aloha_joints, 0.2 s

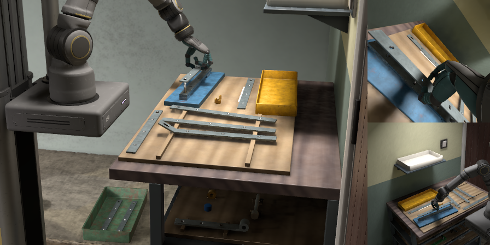R joints -55 20 -1 112 -44 39 89, 370 314 80, -9 0 -100, 100 -4 -9, 8, tips 15 22 91, 15 54 92, 4 31 60. Torso joints 542. Base. Camera 714 -1591 622, -19 92 -35, 98 20 0
[-0.965, 0.346, -0.025, 1.947, -0.775, 0.673, 1.562, 0.10, 0.015, 0.022, 0.091, 0.015, 0.054, 0.092, 0.004, 0.031, 0.060, 0.542, 0.000, 0.000, 0.000]

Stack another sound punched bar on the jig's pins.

[-0.961, 0.356, -0.026, 1.953, -0.774, 0.653, 1.568, 0.00, 0.015, 0.033, 0.086, 0.017, 0.042, 0.086, 0.004, 0.031, 0.060, 0.542, 0.000, 0.000, 0.000]
